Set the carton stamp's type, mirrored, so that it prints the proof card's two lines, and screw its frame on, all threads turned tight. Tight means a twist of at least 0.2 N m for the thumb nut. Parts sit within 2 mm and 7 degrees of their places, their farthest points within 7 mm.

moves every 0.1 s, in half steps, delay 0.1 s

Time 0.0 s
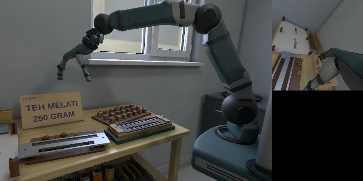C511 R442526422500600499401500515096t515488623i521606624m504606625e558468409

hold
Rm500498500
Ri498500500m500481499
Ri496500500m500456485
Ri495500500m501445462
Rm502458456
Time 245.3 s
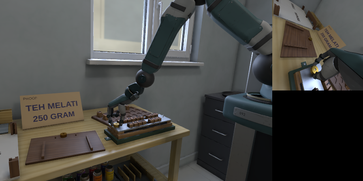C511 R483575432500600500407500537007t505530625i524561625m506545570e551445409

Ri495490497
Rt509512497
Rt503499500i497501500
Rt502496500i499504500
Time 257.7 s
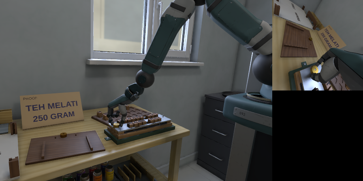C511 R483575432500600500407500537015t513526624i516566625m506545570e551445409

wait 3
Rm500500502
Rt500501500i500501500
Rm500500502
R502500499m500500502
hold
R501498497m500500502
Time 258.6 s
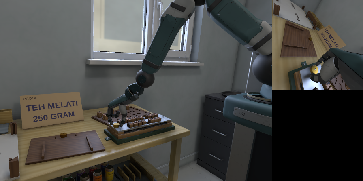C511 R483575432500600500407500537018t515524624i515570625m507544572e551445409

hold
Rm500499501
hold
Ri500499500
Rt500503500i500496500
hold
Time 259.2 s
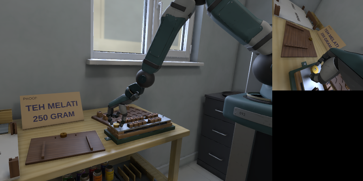C511 R483575432500600500407500537017t515524624i515570625m507543574e551445409

Rt500503500i500496500
Rt500503500i500496500
Ri500496500
Rt501500500i500499500
Rt501506499i501493498m500500499
Rt501512497i502488496m500500497
Rt501514496i502486495
Rt501515496i502485496m500500497
Ri502486496m500500497
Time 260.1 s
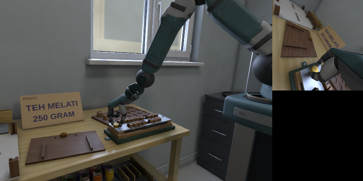C511 R483575432500600500407500537010t515529624i515564625m507543571e551445409

Rm500500497
Rm500500497
hold
Rm500500497
hold
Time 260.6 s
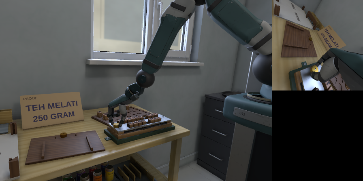C511 R483575432500600500407500537010t515529624i515564625m507543567e551445409

Rm500500497
hold
hold
Rm500501499
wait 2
Rt501513497i502488497m500500501
Rt500499500i500501500m500499502
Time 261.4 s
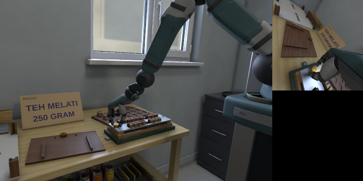C511 R483575432500600500407500537011t515529624i515565625m507544564e551445409

Rt499495500i500505500m500499503
Rt495496500i505504500m500500503
Rt489500500i511500500m500500503
Rt485505500i514495500
Rt487507500i512493500m500500502
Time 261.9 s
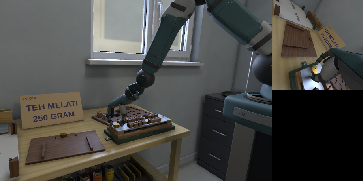C511 R483575432500600500407500537015t508526624i523568625m507544567e551445409

Rt496510500i504491499
Rt506513499i496487497
Rt513516498i492484495m500500501
Rt515510499i493488496
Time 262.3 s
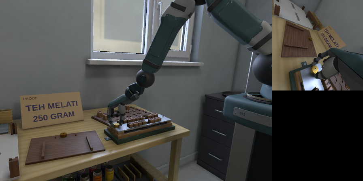C511 R483575432500600500407500537001t501535624i529558624m507544569e551445409

R500500500m500500501
Rt514510498
Rt515511497i494489495
Rt516512496i493488494
Rt515514495i493488494
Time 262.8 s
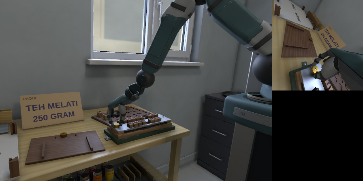C511 R483575431500600500407500537004t505532624i526559625m507544570e551445409

Rt514515495i494487495
Rt514516495i495487495m500500501
Ri496487495
Rt509499500i494503500
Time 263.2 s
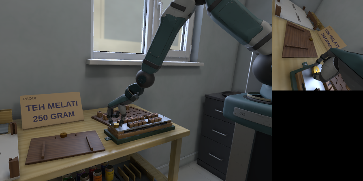C511 R483575431500600500407500536007t506530624i520561625m507544570e551445409

Rt509496500i496506500
Rt506495500i498506500
Rt499497500i503504500
Rt492500500i509500500
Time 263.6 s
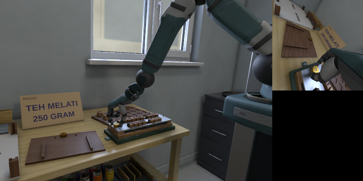C511 R483575432500600500407500537016t515525624i516568625m507544571e551445409

Rt486504500i513496500
Rt486507500i513493500
Rt492508500i507492500
Rt502512499i499489498
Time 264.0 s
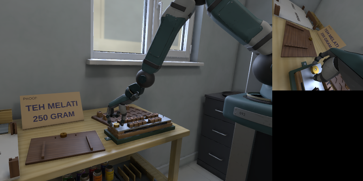C511 R483575432500600500407500537008t499530624i531563625m507544571e551445409

Rt510515498i493485496
Rt513516497i492485494
Rt514510499i494489496
Rt514510498
Rt515511497i494489495
Ri493489495
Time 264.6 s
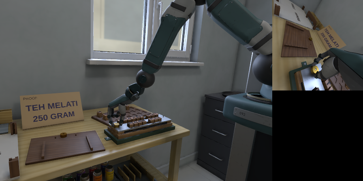C511 R484575432500600500407500537002t502534624i528558625m507544571e551445409

Rt516513496i493489494
Rt514515495i493489495
Rt513516495
Rt513516494i495487495
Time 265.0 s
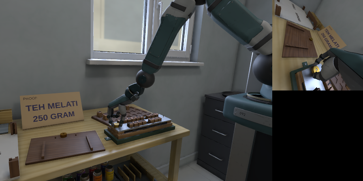C511 R483575431500600500407500536007t507530624i521560625m507544571e551445408

Rt509516494
R504498512t499495500i496506501
Rt495489501i498510501
R507498514t493489502i500510501
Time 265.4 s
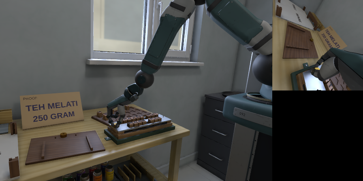C511 R482575430500600500407500536001t521535622i517559624m507544571e550445408

Rt490495500i506503500
R500502500t487501500i512498500
Rt485506500i514494500
R501500497t489508500i510492500
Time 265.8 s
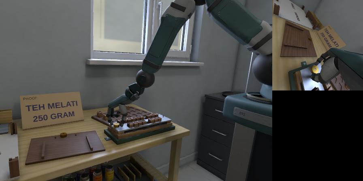C511 R483575432500600500407500537016t509525624i522568625m507544571e551445409

Rt498510500i502491499
Rt508514499i495487497
Rt512516498i491484495
R499498503t515511499i494489496
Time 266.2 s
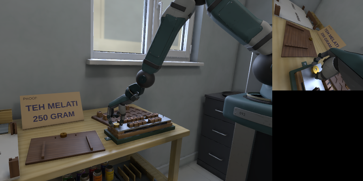C511 R484575431500600500407500537002t500534624i529558624m507544571e551445409

Rt514510498i494490496
Rt514511497
Rt514512497i494489495
R499500503t513514495i494489494
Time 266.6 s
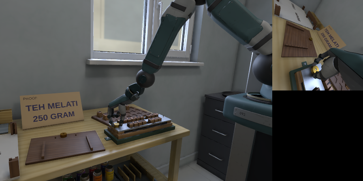C511 R484575431500600500407500537004t505532625i526558625m507544571e551445409

Ri494489494
Rt512516494i494488494
Rt513516494i495487495
hold
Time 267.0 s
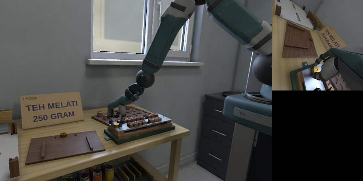C511 R483575430500600500407500536006t511531624i521560624m507544571e551445409

Rt500496500i496505501
R505498513t495490501i497509501
Rt495490501i498509501
Rt492495500i503504500
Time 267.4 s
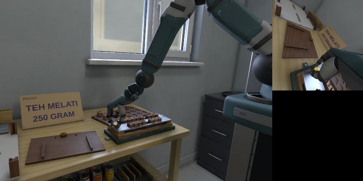C511 R483575431500600500407500536009t519530624i516565625m507544571e551445409

R502500499t489500500i510500500
Rt485505500i513495500
R499500498t486507500i512493500
Rt494509500i505492499
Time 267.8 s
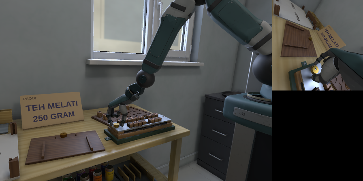C511 R484575432500600500407500537014t506526624i525567625m507544571e551445409

Rt505512500i498489498
Rt512516498i493485495
R501500502t515511499i493488496
hold
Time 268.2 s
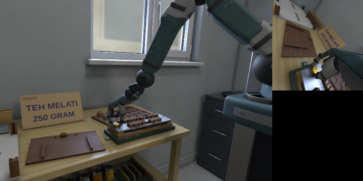C511 R484575432500600500407500537001t501534624i529557624m507544571e551445409

Rt514510498
hold
Rt515512497i495489495
Ri494489495
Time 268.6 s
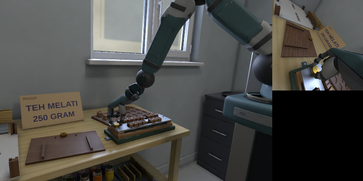C511 R483575431500600500407500537003t502533624i527558625m507544571e551445409

Rt514514496i494489495
Rt512515495i495489495
Ri496489495
Rt503499500i497504501
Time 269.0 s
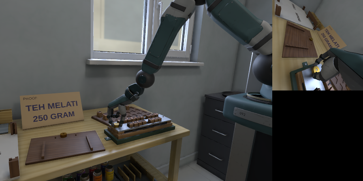C511 R483575431500600500407500536006t507530624i522559624m507544571e551445409

R501498506t502497500i499506501
Rt497495500i500508501
Rt496497500i502505500
Rt494500500i505501500
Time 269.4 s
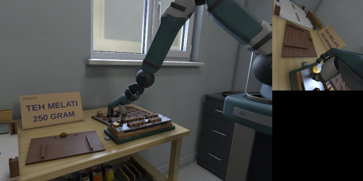C511 R483575432500600500407500537014t509526624i521566625m507544571e551445409

Rt491504500i508497500
Rt491506500i509494500
Rt495507499i506493499
Rt503510499i499491498
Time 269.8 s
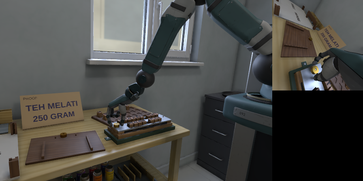C511 R483575432500600500407500537009t499530625i531563625m507544571e551445409

Rt510514498i493486496
Rt512515498i491485495
Rt514510499i494489496
Ri495490496
hold
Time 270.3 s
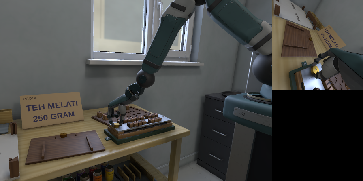C511 R484575432500600500407500537002t502534624i528557625m507544571e551445409

Rt514511498i495490496
hold
Ri495490496
hold
Rt511513497
Ri496490496
Rt506514496
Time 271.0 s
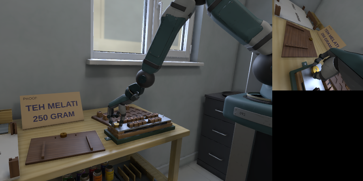C511 R483575431500600500407500537005t506531625i525558625m507544571e551445409

Rt500506498i500498498
Rt495499499i503505500
Rt497497499i503506500
Rt501496500i498507501
Rt508495500i493506500
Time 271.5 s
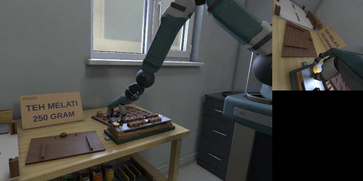C511 R483575432500600500407500537009t502529624i528563625m507544571e551445409

Rt511495500i489505500
Rt499500500i501500500
Rt500500501i499500500m500500501
Rt505499501i497501501m499500503
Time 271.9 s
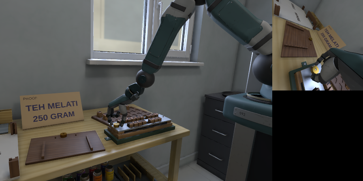C511 R483575432500600500407500537016t510525624i520569625m507544571e551445409

Rm499500503
hold
R501500502i498500500m500500501
R500500504
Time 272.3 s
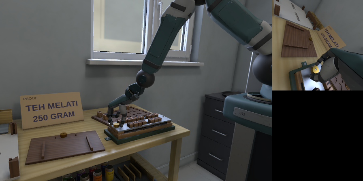C511 R483575432500600500407500537017t515524625i517570626m506544574e551445409

hold
hold
hold
Rt500507500i500494500
hold
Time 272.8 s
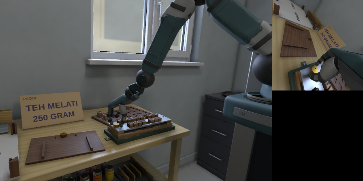C511 R483575432500600500407500537017t515524625i516570626m506543574e551445409

Rt500507499i500493499
Rt500503499i500497499
Rt500509497i500491497m500500499
Rt501515496i502486496m500500497
Rt501518495i502483495
Rt501517495m500500497
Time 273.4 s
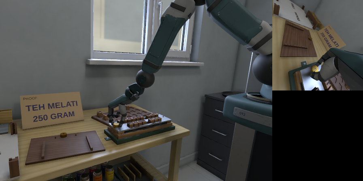C511 R483575432500600500407500537011t516529625i515565625m506544572e551445409

Rm500500497
Rm500500497
Rm500500497
hold
Rm500500497
hold
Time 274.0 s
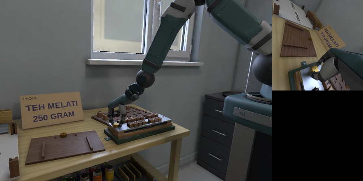C511 R483575432500600500407500537010t516529625i515565625m506544567e551445409

Rm500500497
hold
hold
Rt500516495m500501498
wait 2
Rt501513497i502488497m500500501
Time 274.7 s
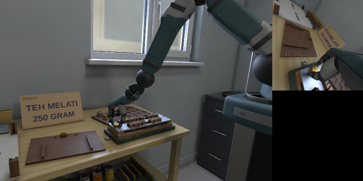C511 R483575432500600500407500537011t516529624i515564625m506545563e551445409

Rt500499500i500501500m500499503
Rt499495500i500505500
Rt495496500i505504500m500500503
Rt489500500i511500500m500500503
Rt485505500i514495500
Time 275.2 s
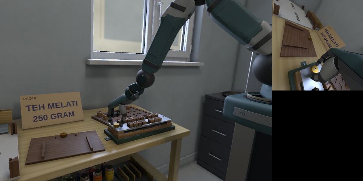C511 R483575432500600500407500537017t513525625i518569626m506544566e551445409

Rt487507500i512493500m500500502
Rt496510500i504491499
Rt506514499i496487497m500500501
Rt513517498i492484495m500500501
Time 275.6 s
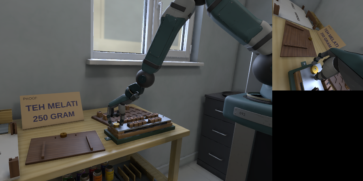C511 R483575432500600500407500537004t500533625i530560625m506544568e551445409

Rt514511499i493488496
Rt514510499m500500501
Rt514510498
R500500500t515511497i494488495
Rt516512496i493488494
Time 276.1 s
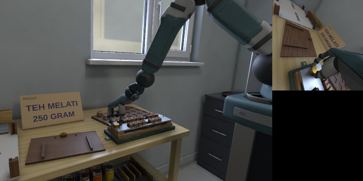C511 R483575432500600500407500537002t502534625i527559625m506544570e551445409

Ri493488494
Rt518514496i494487495
Rt518515496i495487495
Rt519516496
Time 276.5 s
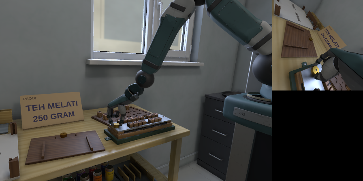C511 R483575431500600500407500536006t502531623i520561625m506544570e551445409

Rt512497501i496503500m500500501
Rt511495501i497505500
Rt510493501i499506500
Rt502496500i503504500
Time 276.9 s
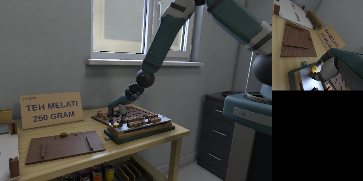C511 R483575432500600500407500537013t513527625i515566625m506544570e551445409

Rt493500500i509501500
Rt486504500i513496500
Rt485507500i513493500
Rt492509500i507492500
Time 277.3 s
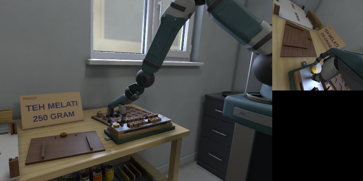C511 R483575432500600500407500537012t502527625i528565626m506544571e551445409

Rt502512499i499489498
Rt511516498i493485496
Rt513516497i492484495
Rt514509499i493488496
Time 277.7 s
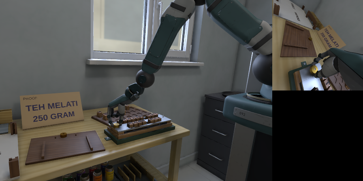C511 R483575432500600500407500537001t502536625i529559625m506544571e551445409

Rt514509498
Ri493487495
Rt515511497i493487494
Rt516512496i493487494
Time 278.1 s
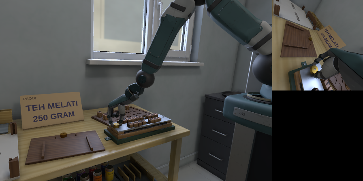C511 R483575432500600500407500537003t502534624i525561626m506544571e551445409

Rt517513496
Ri496486494
Rt516514496
Ri498485495
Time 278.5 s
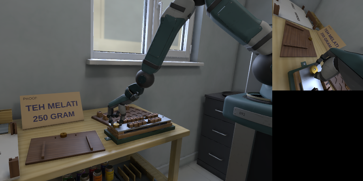C511 R483575432500600500407500537005t504533623i519562625m506544571e551445409

Rt512509498i499489497
Rt511498500i499500499
Rt510491501i499507500
Rt510492501
